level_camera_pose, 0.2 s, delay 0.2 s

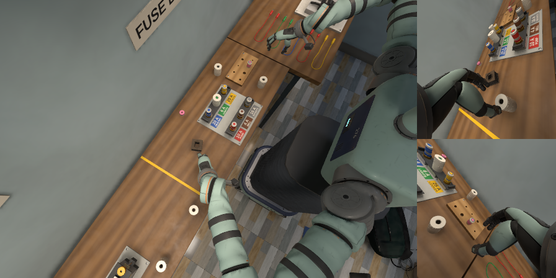R 307 708 627, 0 100 0, -93 0 37, 47, tips 12 10 105, 18 69 106, 3 69 106. L 3 760 125, 0 100 0, 33 0 -94, 47, tips 13 -10 105, 17 -69 106, 4 -69 105. Base. Camera 860, 2 95 30, 100 -2 0
R577677407500600500407500537047t500500500i500500500m500500500 L501690281500600500533500406047t500500500i500500500m500500500 B500500500

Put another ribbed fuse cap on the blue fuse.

L500696281500600500538500408047t501500500
